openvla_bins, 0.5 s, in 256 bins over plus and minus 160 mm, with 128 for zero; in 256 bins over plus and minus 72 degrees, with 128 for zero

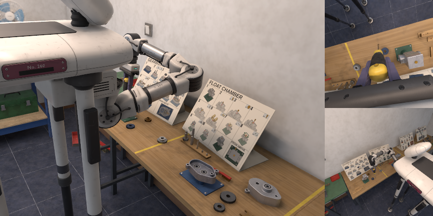R -169 -103 1386, -13 93 35, -57 -36 74, 31. Base. Camera 753, 6 -90 -43

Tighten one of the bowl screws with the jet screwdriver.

114 31 164 125 142 127 51 128 128 128
